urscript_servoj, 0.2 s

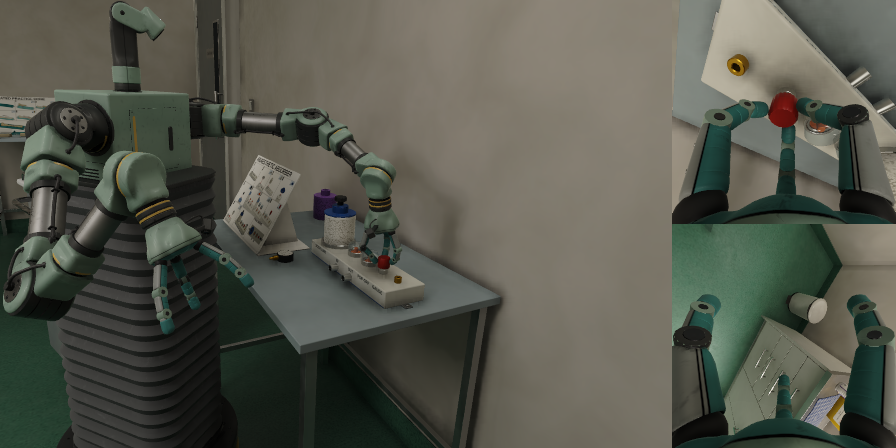R joints 28 34 0 124 102 -152 118, 504 -350 189, 53 0 -85, 70 -57 44, 142, tips 0 -82 147, 71 41 147, -71 41 147. L joints 93 19 -123 55 -101 77 -138, 661 237 94, 10 14 -99, -87 -46 -16, 34, tips 0 25 145, 19 -19 145, -23 -6 145. Torso joints 404. Base. Camera 951 -920 547, -34 89 -29, 93 37 5
servoj([0.4941, 0.6006, 0.0087, 2.1713, 1.7779, -2.6530, 2.0604]) # right
rq_move(0) # right
set_thumb([0.000, -0.082, 0.147]) # right
set_index([0.071, 0.041, 0.147]) # right
set_middle([-0.071, 0.041, 0.147]) # right
servoj([1.6230, 0.3348, -2.1402, 0.9626, -1.7617, 1.3458, -2.4170]) # left
rq_move(195) # left
set_thumb([0.000, 0.025, 0.145]) # left
set_index([0.019, -0.019, 0.145]) # left
set_middle([-0.023, -0.006, 0.145]) # left
set_torso([0.404])
set_base([0.000, 0.000, 0.0000])

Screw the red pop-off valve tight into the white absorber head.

servoj([0.4938, 0.6017, 0.0084, 2.1725, 1.7786, -2.6529, 2.0615]) # right
servoj([1.6973, 0.3741, -2.1448, 1.0594, -1.7738, 1.3744, -2.3424]) # left
rq_move(161) # left
set_thumb([0.000, 0.038, 0.146]) # left
set_index([0.032, -0.023, 0.146]) # left
set_middle([-0.037, -0.019, 0.145]) # left
set_base([0.000, 0.000, -0.0001])
